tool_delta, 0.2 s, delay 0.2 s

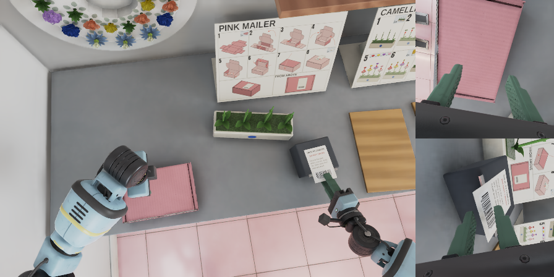R 392 935 124, -21 46 86, -10 -89 45, 26. L -173 821 109, 0 100 -1, -14 1 99, 60. Base. Camera 1015, 0 96 27, 100 0 0

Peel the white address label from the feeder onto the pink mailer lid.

R500501501500500500474 L500500500 B500500500
